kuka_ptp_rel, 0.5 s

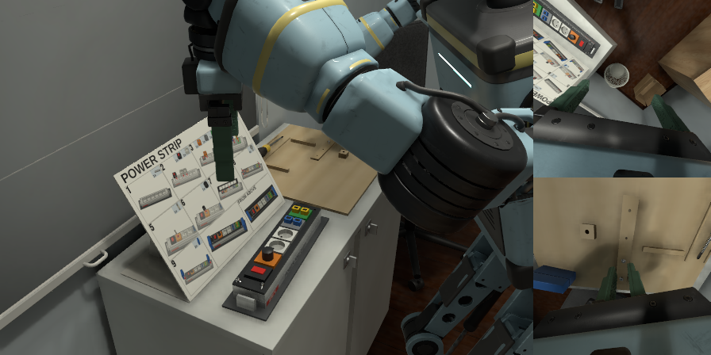R joints 68 99 -88 99 -90 52 -79, 263 -612 69, -1 0 -100, 98 -19 -1, 20. L joints 123 40 -75 84 -80 115 -133, 509 263 459, 0 0 -100, 0 100 0, 110. Torso joints 472. Base. Camera 457 838 753, 1 -86 -51, -100 1 -2

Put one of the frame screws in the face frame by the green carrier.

R: PTP_REL {A1 -2.53, A2 -4.00, A3 -2.07, A4 -3.70, A5 -1.27, A6 -4.81, A7 0.89}
L: PTP_REL {A1 0.01, A2 0.08, A3 0.03, A4 0.10, A5 0.03, A6 0.01, A7 0.03}
